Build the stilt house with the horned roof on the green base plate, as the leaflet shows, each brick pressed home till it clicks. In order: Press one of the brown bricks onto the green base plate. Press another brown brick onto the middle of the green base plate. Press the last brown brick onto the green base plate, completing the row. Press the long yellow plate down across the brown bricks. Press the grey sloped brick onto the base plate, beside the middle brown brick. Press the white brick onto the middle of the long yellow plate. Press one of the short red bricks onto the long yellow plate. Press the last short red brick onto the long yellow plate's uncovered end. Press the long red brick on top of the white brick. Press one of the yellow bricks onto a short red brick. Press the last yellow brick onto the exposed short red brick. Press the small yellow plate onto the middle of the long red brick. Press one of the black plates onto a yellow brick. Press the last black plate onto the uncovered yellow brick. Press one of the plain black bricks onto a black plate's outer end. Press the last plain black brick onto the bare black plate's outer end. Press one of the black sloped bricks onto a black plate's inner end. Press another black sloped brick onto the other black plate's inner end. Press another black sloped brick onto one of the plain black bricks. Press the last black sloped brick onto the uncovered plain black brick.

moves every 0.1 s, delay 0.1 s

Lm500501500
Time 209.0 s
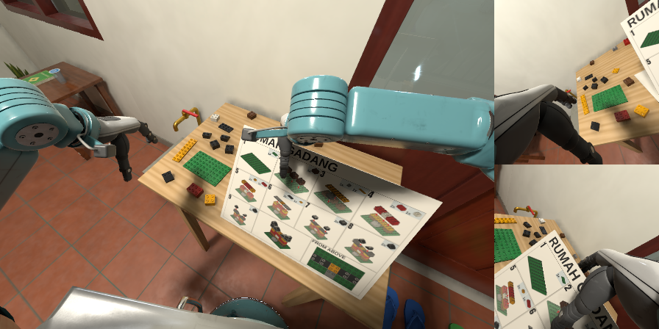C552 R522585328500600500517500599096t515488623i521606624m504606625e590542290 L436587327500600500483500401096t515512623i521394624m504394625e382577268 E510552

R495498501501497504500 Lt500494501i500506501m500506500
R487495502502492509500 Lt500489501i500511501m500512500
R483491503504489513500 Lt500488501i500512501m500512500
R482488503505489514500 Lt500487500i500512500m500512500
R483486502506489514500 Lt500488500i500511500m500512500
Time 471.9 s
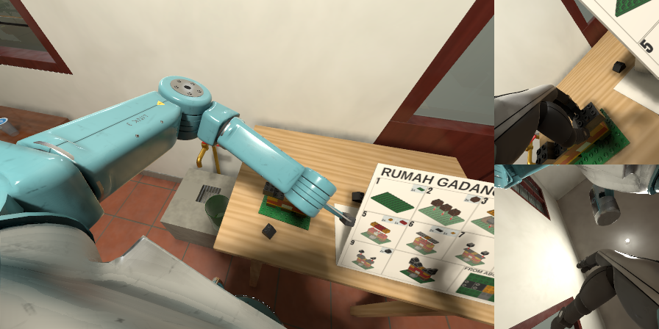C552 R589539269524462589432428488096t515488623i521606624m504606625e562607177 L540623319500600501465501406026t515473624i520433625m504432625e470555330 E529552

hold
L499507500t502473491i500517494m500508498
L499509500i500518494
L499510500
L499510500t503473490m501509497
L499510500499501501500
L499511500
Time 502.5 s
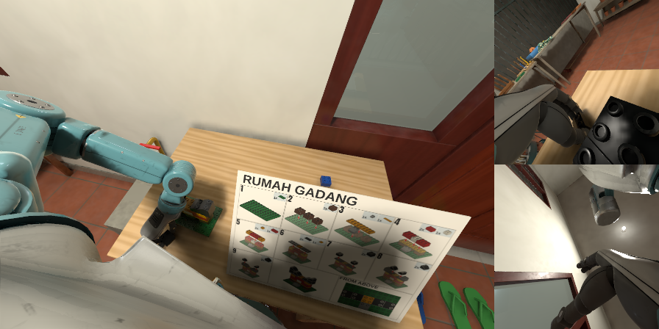C552 R589538269524462589432428488096t515488623i521606624m504606625e562607176 L441642299500600500566500576027t515473624i521432625m504431625e402556319 E529552

hold
hold
L500486500500498500500t503476492i500516495m500508497
L500471501500496500500t503474491i500518494
L500459506500493500500t503473491i499519494m500510497
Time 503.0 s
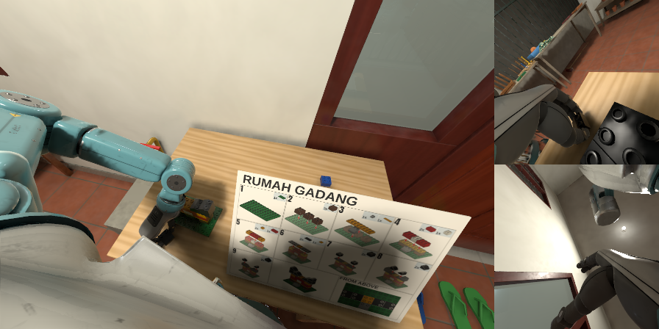C552 R588538269524462589432428488096t515488623i521606624m504606625e562607176 L441638299500600500564500577026t515473624i521432625m504431625e401555318 E529552

L500454513500490500500
L500454522500487500500
L500458529500487500500
L500465537500487500500
L500473542500488500500
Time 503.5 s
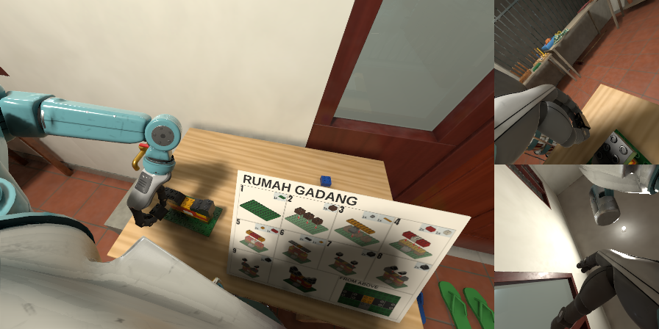C552 R589538269524462589432428488096t515488623i521606624m504606625e562607176 L441615309500600500548500588026t515473624i520433625m504432625e393545313 E529552

L499487538500490500500
L500499528500492500500
L500503515
L500502505
L500501501
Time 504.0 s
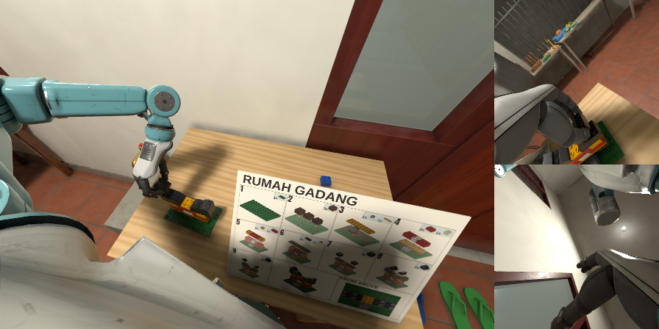C552 R589538269524462589432428488096t515488623i521606624m504606625e562607176 L441611323500600500535500594026t515473624i520433625m504432625e394543315 E529552

hold
L500501500
L500505500500501500500
L500509500e503499503
L500511500500501500500
L500510500
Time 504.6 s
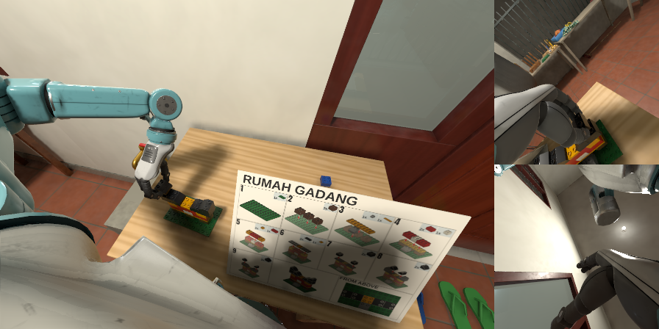C552 R588538269524462589432428488096t515488623i521606624m504606625e562607176 L441613324500600500536500593026t515473624i520433625m504432625e395543315 E529552

L500508499
L500505500
hold
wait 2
L500501500
L500504500
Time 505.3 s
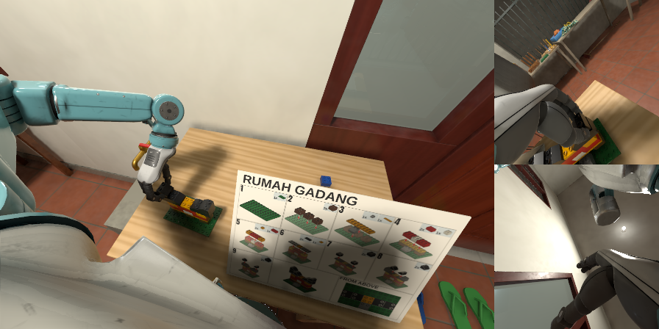C552 R588538269524462589432428488096t515488623i521606624m504606625e562607176 L441616324500600500536500593026t515473624i520433625m504432625e395544316 E529552

L500507500
L500507500
L500508500
hold
L500506500
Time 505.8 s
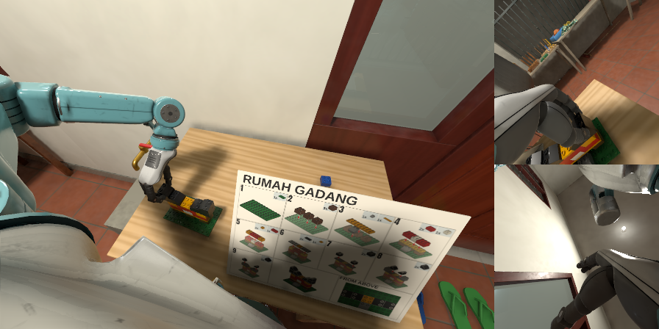C552 R588538269524462589432428488096t515488623i521606624m504606625e562607177 L441618324500600500536500593026t515473624i520433625m504432625e396544316 E529552

hold
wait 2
L500499500t501486497i500509498m500504499
L500498500t499500500i500501500m500501500
L500498500t500501500i500499500m500499500
Lt500501500i500498500m500498500
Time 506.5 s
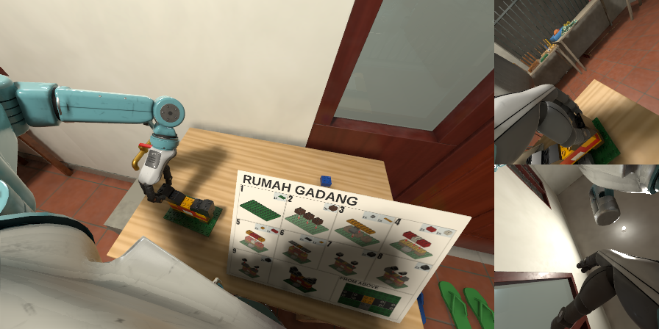C552 R588538269524462589432428488096t515488623i521606624m504606625e562607176 L441617324500600500536500593029t515476625i520432625m503432625e396544316 E529552

Lt500501500i500498500m500498500
L500497500t500502500i500498500m500497500
L500485499t500509500i500492500m500492500
L502472496t500502500i500498500m500498500
L507464484t500505500i501494500m501495500
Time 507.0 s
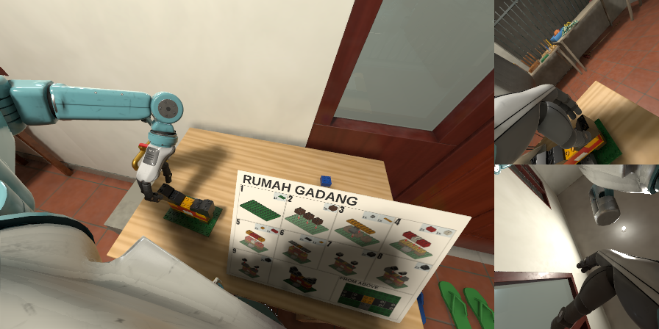C552 R588538269524462589432428488096t515488623i521606624m504606625e562607176 L441611323500600500536500593041t515481625i520425626m503425625e394542315 E529552

L513463472t500508500i501491500m501491500
L518471461t500514500i501485500m500485500
L520483456t501517500i500483500m500483500
L519495458t501518500i500484500m500483500
L516503466t501516499i500487500m500483500
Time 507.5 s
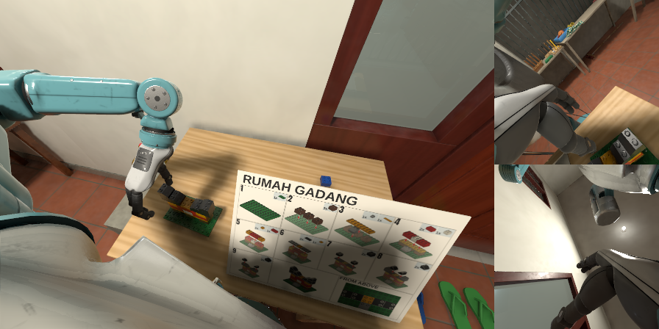C552 R588538269524462589432428488096t515488623i521606624m504606625e562607176 L450599304500600501536499593080t515500625i521405626m504405626e394541315 E529552

L509504480t500513498i500492499
L503502493i500494498
Li500496499
hold
hold
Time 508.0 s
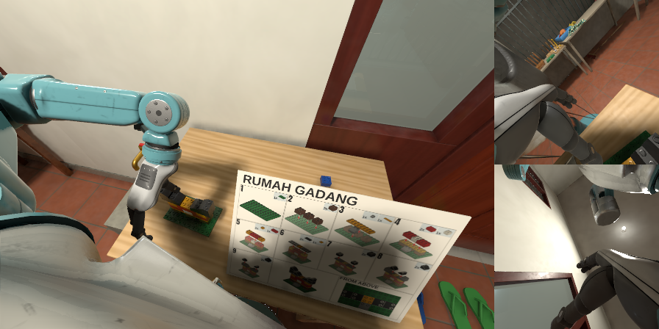C552 R588538269524462589432428488096t515488623i521606624m504606625e562607176 L452600299500600500536500593096t515512623i521394624m504394625e396542317 E529552

hold
hold
hold
hold
hold
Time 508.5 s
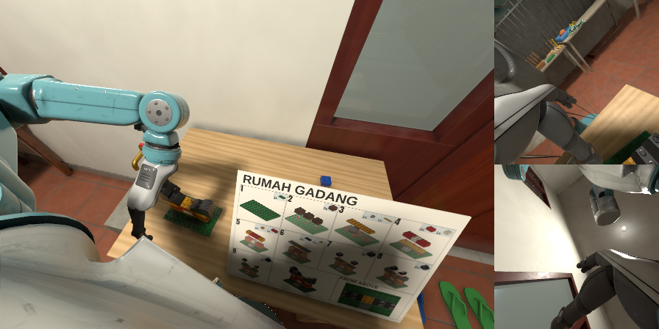C552 R588538269524462589432428488096t515488623i521606624m504606625e562607176 L452600299500600500536500593096t515512623i521394624m504394625e396542316 E529552

hold
hold
hold
hold
hold
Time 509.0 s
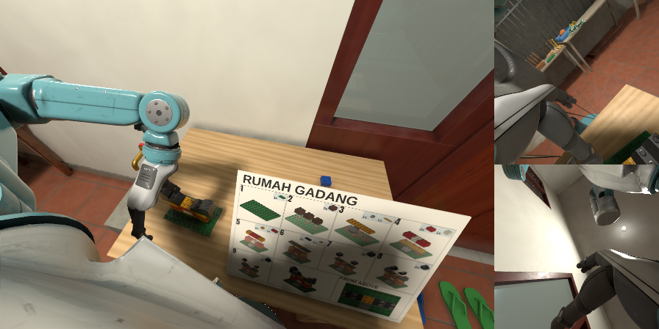C552 R588538269524462589432428488096t515488623i521606624m504606625e562607176 L452600299500600500536500593096t515512623i521394624m504394625e396542316 E529552

done
